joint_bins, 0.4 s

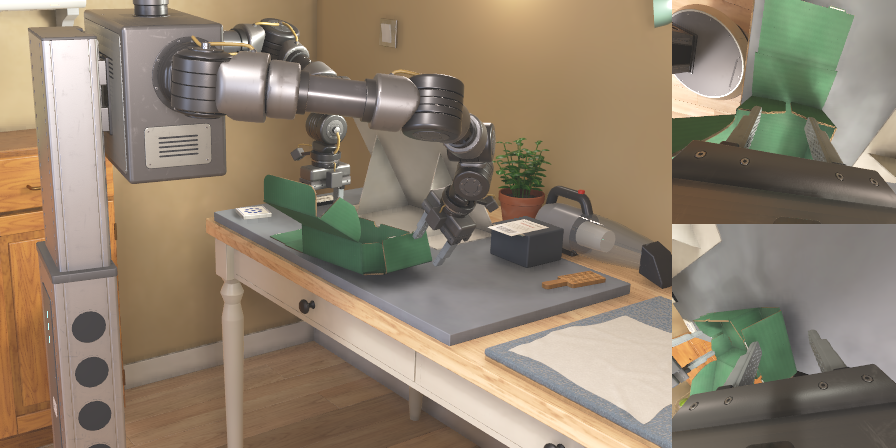R joints 85 25 -113 73 -43 29 -48, 578 -130 104, -13 53 -84, 19 -81 -55, 66. L joints 88 22 -111 106 -70 -6 96, 467 160 101, -1 0 -100, 97 23 -1, 62. Torso joints 774. Base. Camera -376 -1781 733, 39 87 -29, 91 -41 1

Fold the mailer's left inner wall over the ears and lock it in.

122 123 136 132 133 123 136 200 128 128 128 129 128 128 128 143 128 128 128 128
